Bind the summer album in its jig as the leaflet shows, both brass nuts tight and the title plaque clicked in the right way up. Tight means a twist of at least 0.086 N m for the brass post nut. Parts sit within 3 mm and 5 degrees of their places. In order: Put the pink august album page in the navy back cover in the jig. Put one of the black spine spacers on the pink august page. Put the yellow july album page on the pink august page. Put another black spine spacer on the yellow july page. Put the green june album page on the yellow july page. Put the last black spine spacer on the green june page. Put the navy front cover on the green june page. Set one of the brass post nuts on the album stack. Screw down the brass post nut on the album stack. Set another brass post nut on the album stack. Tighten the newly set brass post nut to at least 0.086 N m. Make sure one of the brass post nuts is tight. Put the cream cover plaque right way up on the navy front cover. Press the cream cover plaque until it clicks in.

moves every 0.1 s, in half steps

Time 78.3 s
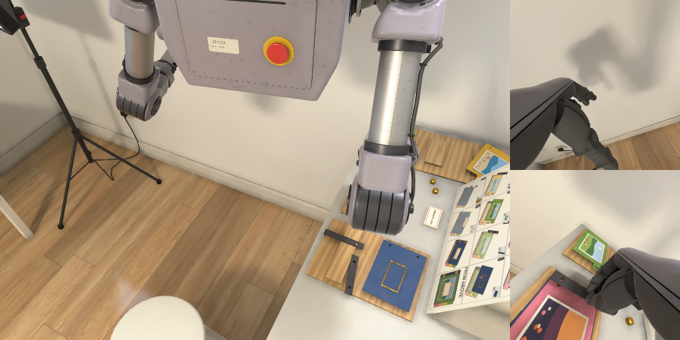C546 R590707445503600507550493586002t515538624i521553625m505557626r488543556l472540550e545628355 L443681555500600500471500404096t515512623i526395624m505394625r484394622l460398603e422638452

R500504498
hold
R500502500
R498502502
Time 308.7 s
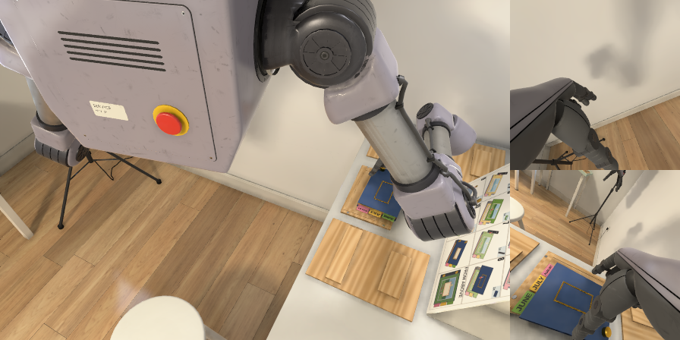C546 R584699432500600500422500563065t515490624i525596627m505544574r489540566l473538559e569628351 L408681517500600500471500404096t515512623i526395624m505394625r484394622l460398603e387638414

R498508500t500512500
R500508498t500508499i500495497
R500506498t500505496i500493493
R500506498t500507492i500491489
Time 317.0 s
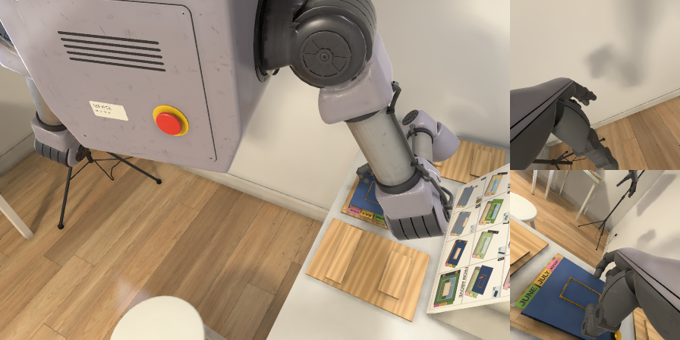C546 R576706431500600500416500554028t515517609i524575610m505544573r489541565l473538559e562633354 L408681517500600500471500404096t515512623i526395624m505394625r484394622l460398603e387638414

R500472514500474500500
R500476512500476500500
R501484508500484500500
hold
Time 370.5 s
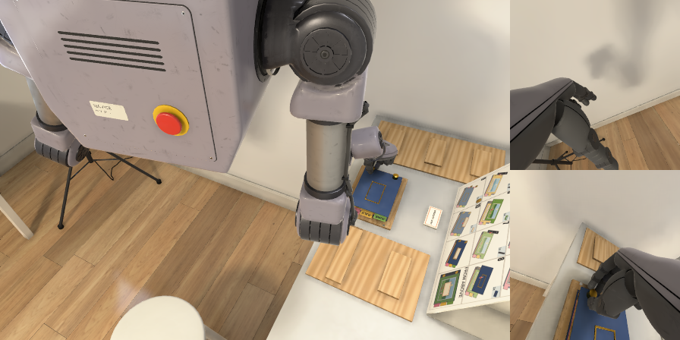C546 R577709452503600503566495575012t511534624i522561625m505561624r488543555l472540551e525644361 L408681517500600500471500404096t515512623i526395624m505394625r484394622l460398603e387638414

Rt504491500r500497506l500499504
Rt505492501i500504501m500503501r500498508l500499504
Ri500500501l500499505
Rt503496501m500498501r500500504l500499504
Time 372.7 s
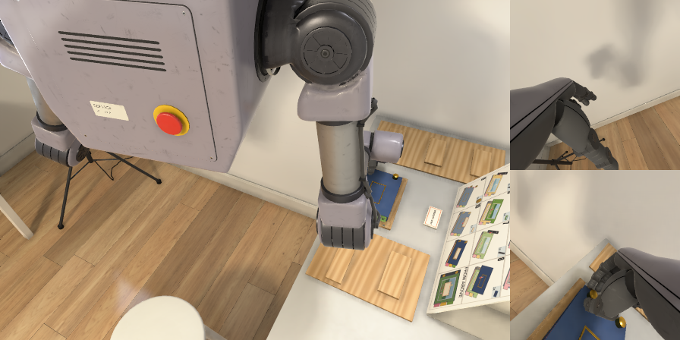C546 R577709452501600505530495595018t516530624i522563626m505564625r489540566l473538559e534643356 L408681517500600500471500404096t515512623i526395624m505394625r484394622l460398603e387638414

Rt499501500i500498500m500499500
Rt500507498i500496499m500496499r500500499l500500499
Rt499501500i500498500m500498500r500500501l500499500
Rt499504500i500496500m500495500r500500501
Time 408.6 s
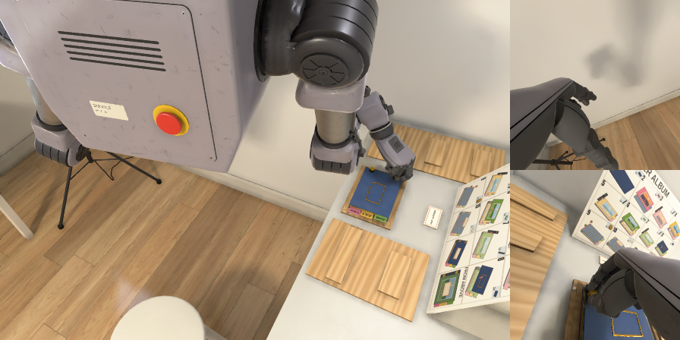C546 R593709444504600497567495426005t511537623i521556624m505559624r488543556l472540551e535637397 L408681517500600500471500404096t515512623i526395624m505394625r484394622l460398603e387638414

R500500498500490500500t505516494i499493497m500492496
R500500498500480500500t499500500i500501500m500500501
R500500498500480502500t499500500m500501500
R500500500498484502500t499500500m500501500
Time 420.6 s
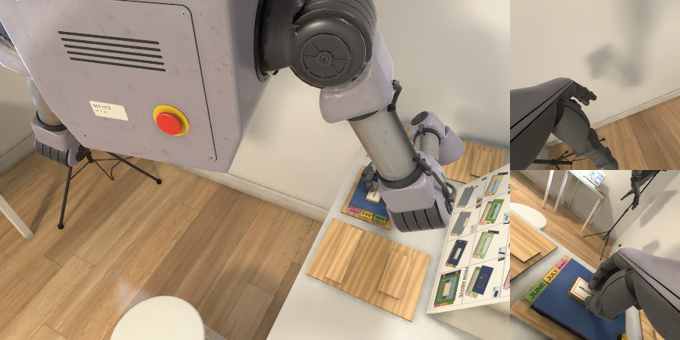C546 R576707429492600500411493545016t516533623i522560623m505568626r488543556l472540551e564632358 L408681517500600500471500404096t515512623i526395624m505394625r484394622l460398603e387638414

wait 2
Rt500507498i500501500m500492497
Rt500500499i501505501m500497498r500499503l500499503
Rt499491501i501512502m500503499r500499505l501498506
Rt499487502i501514502m500507500r500497508l500499506
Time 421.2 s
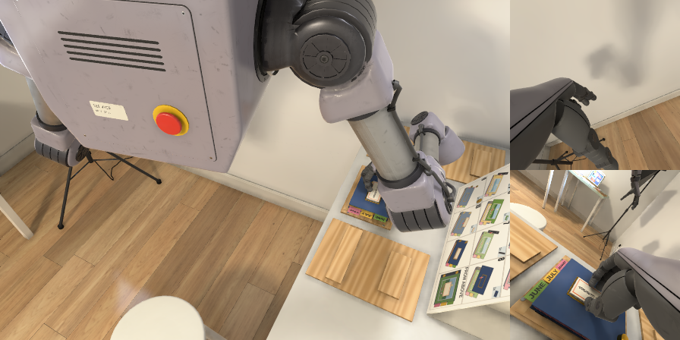C546 R576707429492600500411493545020t516531623i522565624m505568625r488542559l473539553e564632358 L408681517500600500471500404096t515512623i526395624m505394625r484394622l460398603e387638414

Rt499486502m500508500r500498507l500499505
Rm500505500r500499505l500499504
Rt500497500m500501500
hold
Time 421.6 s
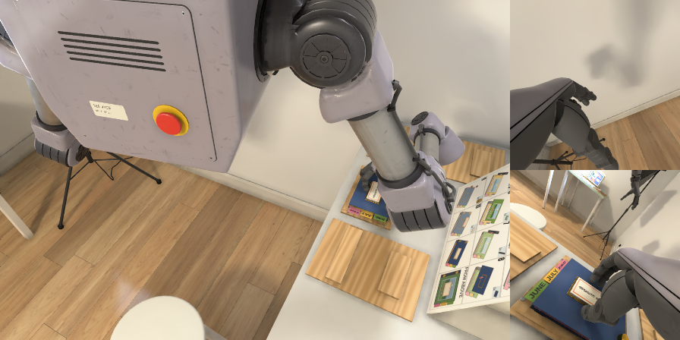C546 R576707429492600500411493545042t515518625i523575626m505575625r489540566l473538559e564632358 L408681517500600500471500404096t515512623i526395624m505394625r484394622l460398603e387638414

R498498500500500498500
R498490502501500496500
R497484506501500492500
R499476508501500490500
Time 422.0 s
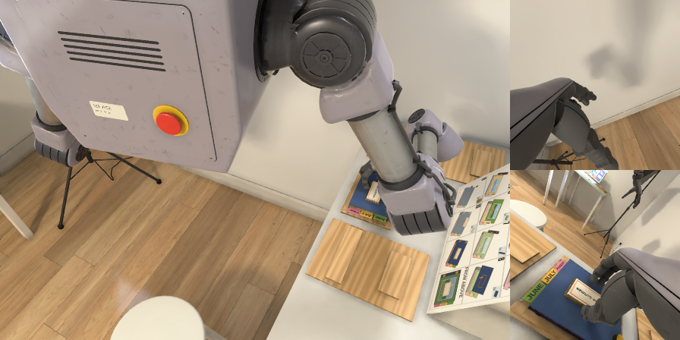C546 R576705430497600500411497545041t515518625i523575626m505575625r489540566l473537560e563632356 L408681517500600500471500404096t515512623i526395624m505394625r484394622l460398603e387638414

R497474508501500490500
R499486504
hold
hold
hold
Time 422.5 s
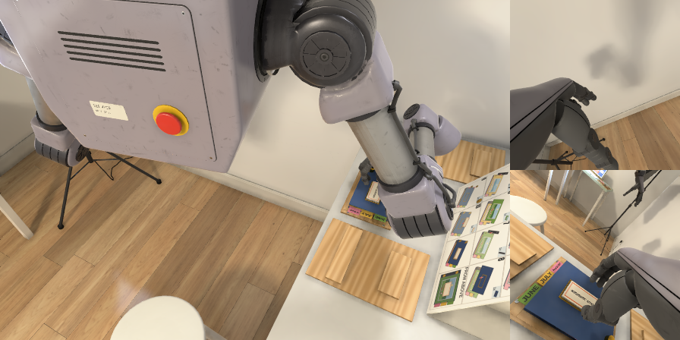C546 R576702431500600500411500545041t515518625i523575626m505575625r489540566l473537560e563632354 L408681517500600500471500404096t515512623i526395624m505394625r484394622l460398603e387638414

Rt502501500i500502500
Rt524513499i501515500m500509502r500499504
Rt547534488i504536494m500526503r500504526l500500511
Rt551554472i506554482m500560491r498539552l498515535
Rt527565457i505548476m500562481r492592537l489556541
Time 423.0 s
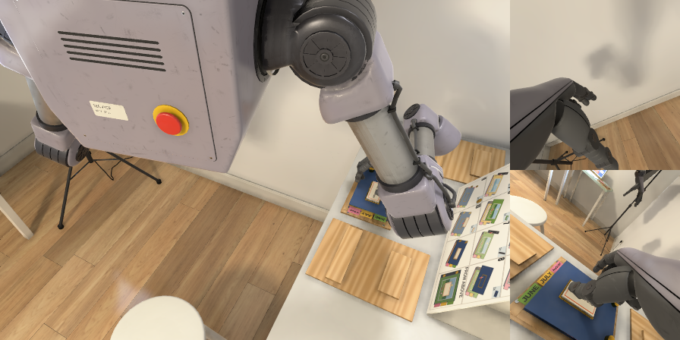C546 R576702431500600500411500545044t560547615i526609621m505603628r489544594l473537573e563632354 L408681517500600500471500404096t515512623i526395624m505394625r484394622l460398603e387638414

Rt495557460i503528483r491599505l483581516
Rt483535475i501512490r493569479
Rt487514491i500502499
Rt496497503i498486512m500485510r500501499l498507494
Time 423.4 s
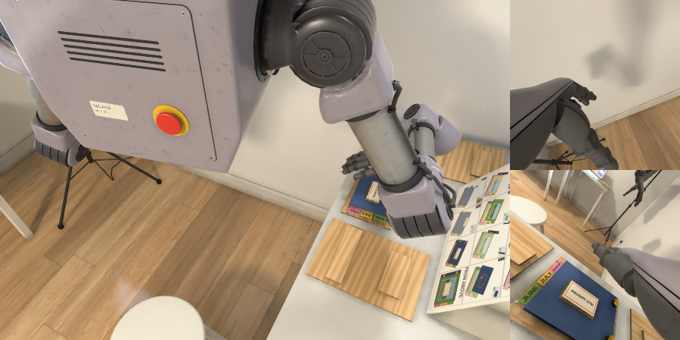C546 R576702431500600500411500545025t558602575i530638603m505646609r480643599l457617591e563632354 L408681517500600500471500404096t515512623i526395624m505394625r484394622l460398603e387638414

Rt496482511i495454525m500442516r504462520l503487508
Rt488468513i492423522m500407490r508414509l511449513
Rt475457506i493425509m500417456r508407473l516424486
Rt469458496i495449497m500455451r505436448l513437464
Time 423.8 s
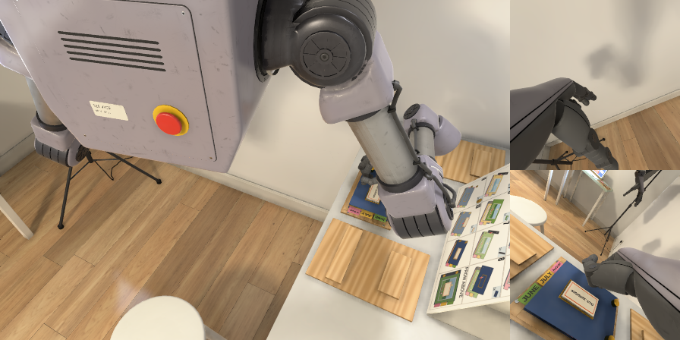C546 R576702431500600500411500545000t546574588i522568629m505555604r488562610l467568602e563632354 L408681517500600500471500404096t515512623i526395624m505394625r484394622l460398603e387638414

Rt478472495i498479496r501477461l506469461
Rt488487495r500496486
Rt493497496m500499497r500500494
R500502500t497498498l500500495
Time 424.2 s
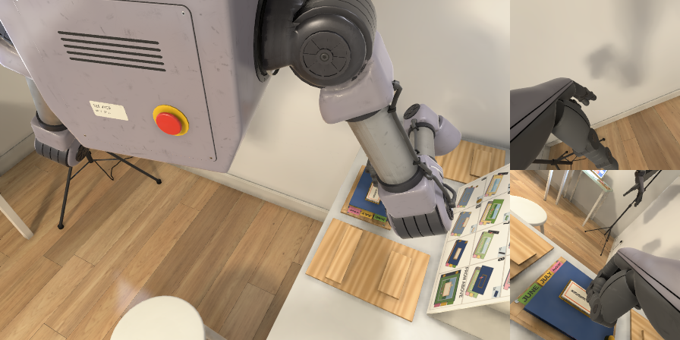C546 R576702431500600500411500545000t524545583i521548625m505544575r489539570l473537563e563632354 L408681517500600500471500404096t515512623i526395624m505394625r484394622l460398603e387638414

R500506500m500500499
R498512500t499499498
R498516502t499500498
R500518502
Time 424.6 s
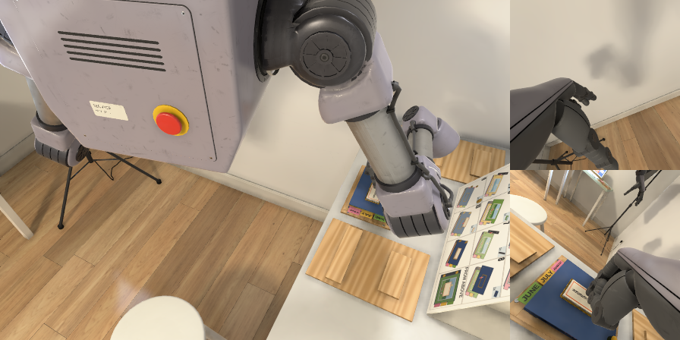C546 R576705431500600500411500545000t522544582i520547624m505544574r489540566l473537559e562633356 L408681517500600500471500404096t515512623i526395624m505394625r484394622l460398603e387638414

R500514502t499501498
R500512500
R500508500
R500508500
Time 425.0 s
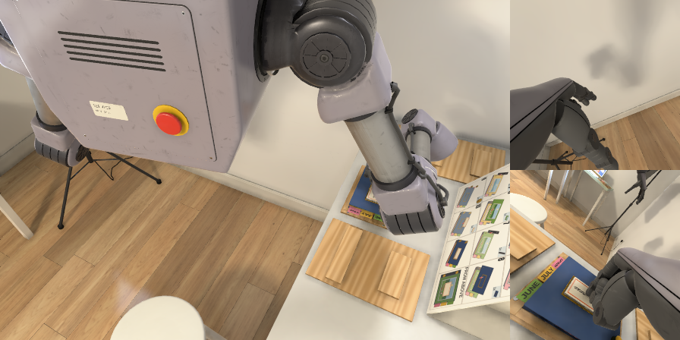C546 R576707431500600500411500545000t522544580i520547624m505544574r489540566l473537559e561634357 L408681517500600500471500404096t515512623i526395624m505394625r484394622l460398603e387638414

R500506500
R500508500
R502512498
R502512498
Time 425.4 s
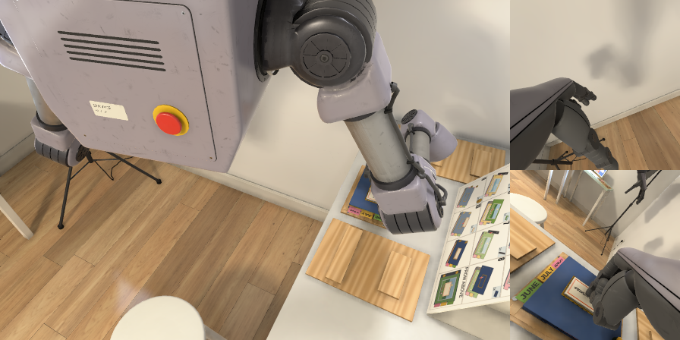C546 R575708431500600500411499545000t521544580i520545624m505544574r489540566l473537559e561634358 L408681517500600500471500404096t515512623i526395624m505394625r484394622l460398603e387638414

R502514498i500503501
R502516498
hold
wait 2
R502504498
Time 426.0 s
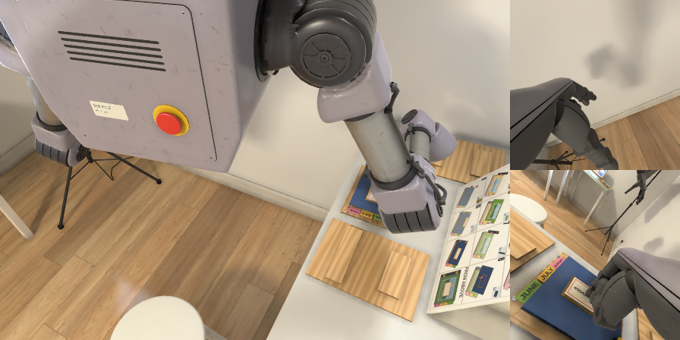C546 R575708431499600500411499545000t521544580i520545624m505544574r489540566l473537559e561634358 L408681517500600500471500404096t515512623i526395624m505394625r484394622l460398603e387638414

R502492498i500504502
R502466498i500505502
R502440500500500500500i500502501
R502424500i500499500
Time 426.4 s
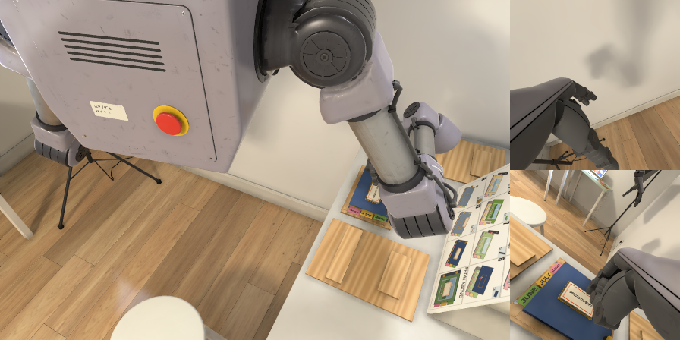C546 R576699431500600500411500545000t521544580i521549625m505544574r489540566l473537559e563632354 L408681517500600500471500404096t515512623i526395624m505394625r484394622l460398603e387638414

R500416500
R500424500
R500436500
R500450500
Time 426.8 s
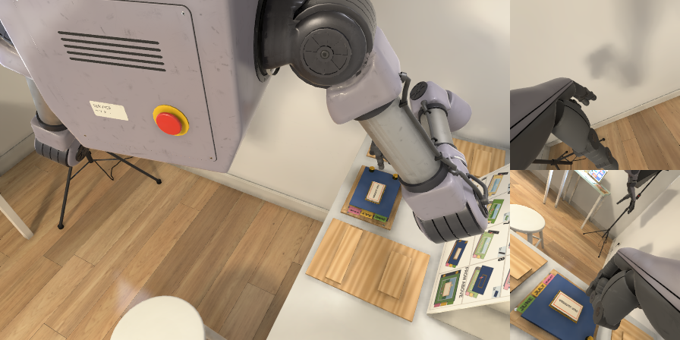C546 R576684431500600500411500545000t521544580i520547624m505544574r489540566l473537559e572626348 L408681517500600500471500404096t515512623i526395624m505394625r484394622l460398603e387638414

R500464500
R498482500
hold
hold
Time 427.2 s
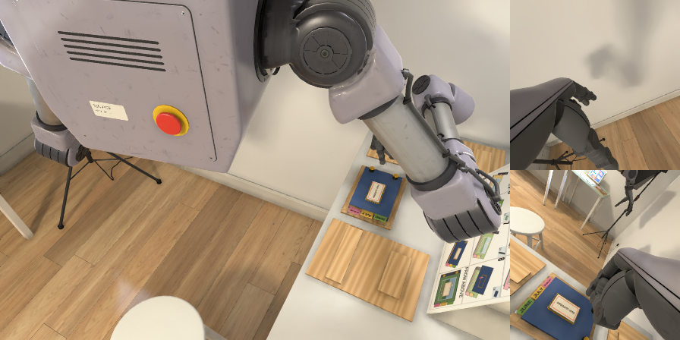C546 R576680431500600500411500545000t521544580i520547624m505544574r489540566l473537559e575623347 L408681517500600500471500404096t515512623i526395624m505394625r484394622l460398603e387638414

hold
hold
hold
hold
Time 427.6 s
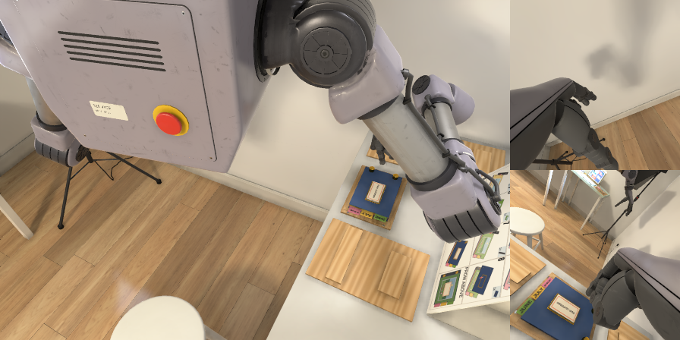C546 R576680431500600500411500545000t521544580i520547624m505544574r489540566l473537559e575623347 L408681517500600500471500404096t515512623i526395624m505394625r484394622l460398603e387638414

hold
hold
hold
hold
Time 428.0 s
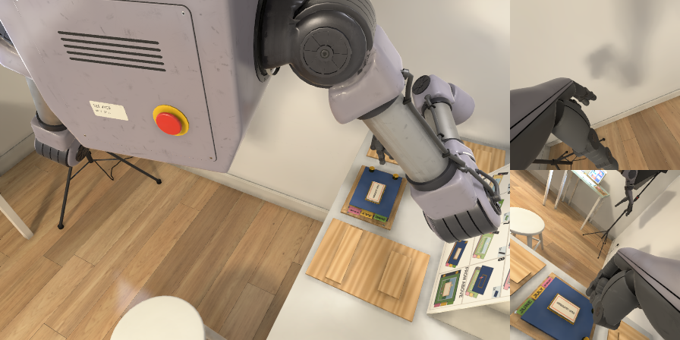C546 R576680431500600500411500545000t521544580i520547624m505544574r489540566l473537559e575623347 L408681517500600500471500404096t515512623i526395624m505394625r484394622l460398603e387638414

done
